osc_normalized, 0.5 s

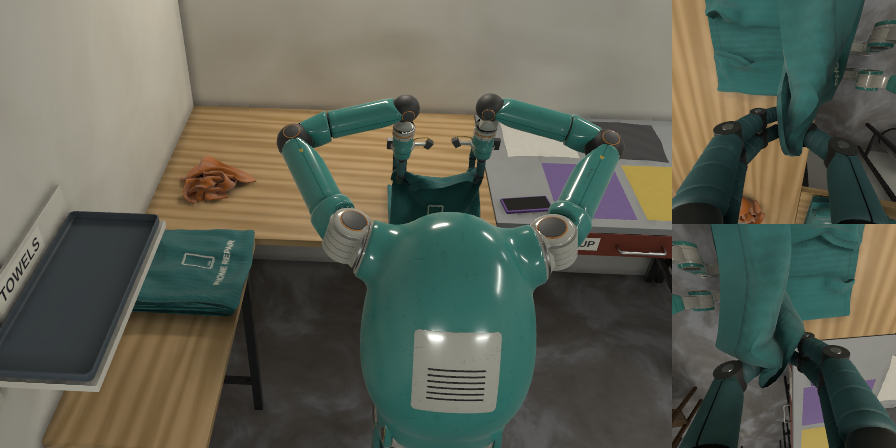R 469 -115 1003, 11 0 -99, 99 1 11, 0, tips 0 -9 146, 12 5 147, -12 4 147. L 469 99 996, 13 0 -99, -99 0 -13, 2, tips 0 11 146, 12 -8 146, -12 -8 147. Base. Camera -1081 210 2074, 77 3 -63, 5 -100 0

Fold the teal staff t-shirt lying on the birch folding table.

[0.208, -0.002, -0.160, -0.002, 0.047, -0.001, 1.00, 0.000, 0.000, 0.000, 0.000, 0.000, 0.000, 0.000, 0.000, 0.000, 0.194, 0.004, -0.159, -0.006, 0.055, 0.000, 1.00, 0.000, 0.000, 0.000, 0.000, 0.000, 0.000, 0.000, 0.000, 0.000, 0.000, 0.000, 0.000]
